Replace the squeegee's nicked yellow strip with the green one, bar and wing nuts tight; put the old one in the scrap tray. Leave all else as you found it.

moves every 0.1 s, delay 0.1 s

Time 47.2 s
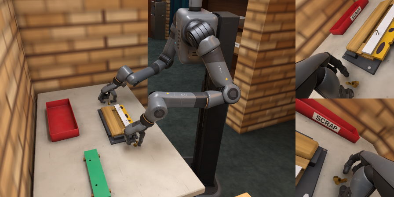C528 R440673565494600497401494492018t517522608i526569609m506543571r487540563e531627633 L487668462500600500600500498022t517480624i526428625m506455570r487459562e594619491

Rm500501502r500500502 Lt500506500r500500503
hold
Rm500500501 Li500499500
hold
hold
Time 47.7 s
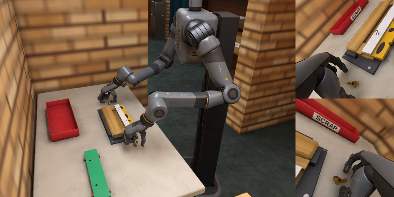C528 R440673565494600497401494492019t517522608i526571609m506544575r487540566e531627633 L487668462500600500600500498039t517491624i527416625m506456575r487460567e594619491

R500498500 L500498500
R500494500 L500496500
R500485500 L500493500500499500500
R501477498500499500500 L500490500500498500500
R507472488500498500500e495499498 L500488500500498500500
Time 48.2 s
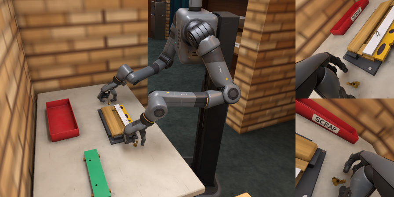C528 R440670565494600497401494492019t517522608i526571609m506544575r487540566e531627633 L487667462500600500600500498039t517491624i527416625m506456575r487460567e594619491

R513472476500497500500e493498494 L500487500500497500500
R519482464500497500500e488496492 L500486498500496500500
R523493457501498500500e482494491 L500486495500496500500
R526500454501498499500e477492491 L499487492500496500500
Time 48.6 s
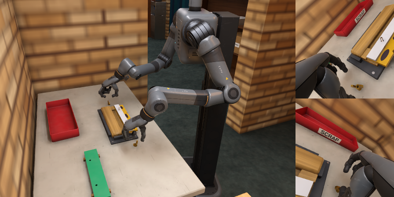C528 R446659556494600497401494488019t517522608i526571609m506544575r487540566e528626631 L487661461500600500600500503039t517491624i527416625m506456575r487460567e594619491

R526502454500497499500e479492486 L498489490500497500500
R525502456500497499500e489496478 L498491490500497500500
R524501457500497499500e497499471 L499493490500497500500
R523500460e500500471 L499495490500497500500
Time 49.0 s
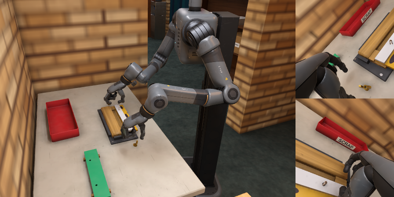C528 R457660536495600498401494484019t517522608i526571609m506544575r487540566e520624624 L487656458500600500600500508039t517491624i527416625m506456575r487460567e593619490

R520500464500498500500 L499496491500498500500
R517501471500498500500 L499496493500498500500
R513500476500498500500e495495484 L499496494
R510500481e488492490 L499497495500499500500
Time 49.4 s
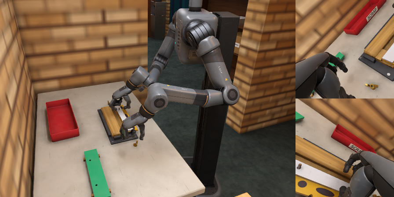C528 R466660521495600498402495481019t517522608i526571609m506544575r487540566e521623613 L486654454500600500599500512039t517491624i527416625m506456575r487460567e591620488

R508500487e487491494 L499498496500499500500
R505500493e492494498
hold
R500500500
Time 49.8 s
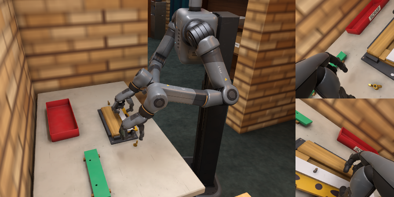C528 R470660515495600498402494480019t517522608i526571609m506544575r487540566e516620610 L486654452500600500599500513039t517491624i527416625m506456575r487460567e591619488

hold
R499501500
R499509500500499500500
R499518500
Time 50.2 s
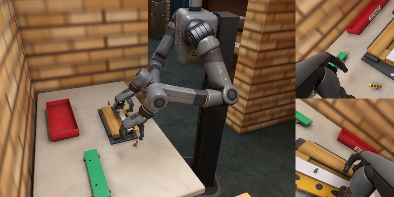C528 R470661515495600498402495480019t517522608i526571609m506544575r487540566e516620610 L486653452500600500599500513039t517491624i527416625m506456575r487460567e591619488

R499519501
R499514501
R500507501
R501503500
